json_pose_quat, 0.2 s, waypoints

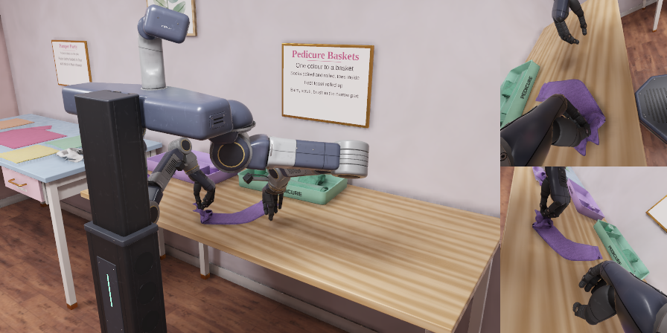R 422 -82 88, 0 0 -100, 68 73 0, 28, tips 15 25 125, 21 68 125, 4 69 125, -13 69 121, -28 71 109. L 381 204 59, -14 14 -98, -54 82 19, 0, tips 15 -42 124, 17 -51 126, 4 -52 126, -13 -47 122, -28 -49 109. Base. Camera -741 -921 751, 74 59 -32, 61 -79 -2
{"right": {"position": [0.422, -0.082, 0.088], "rotation": [0.003, -0.366, -0.931, -0.001], "gripper": 0.028, "thumb": [0.015, 0.025, 0.125], "index": [0.021, 0.068, 0.125], "middle": [0.004, 0.069, 0.125], "ring": [-0.013, 0.069, 0.121], "little": [-0.028, 0.071, 0.109]}, "left": {"position": [0.381, 0.204, 0.059], "rotation": [0.046, 0.288, -0.953, -0.088], "gripper": 0.000, "thumb": [0.015, -0.042, 0.124], "index": [0.017, -0.051, 0.126], "middle": [0.004, -0.052, 0.126], "ring": [-0.013, -0.047, 0.122], "little": [-0.028, -0.049, 0.109]}, "base": [0.000, 0.000, 0.000]}

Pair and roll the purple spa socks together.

{"right": {"position": [0.422, -0.082, 0.087], "gripper": 0.029}, "left": {"position": [0.386, 0.197, 0.060], "rotation": [0.052, 0.287, -0.950, -0.110], "thumb": [0.018, -0.066, 0.114], "index": [0.019, -0.037, 0.120], "middle": [0.005, -0.045, 0.122], "ring": [-0.013, -0.048, 0.122], "little": [-0.028, -0.050, 0.109]}}
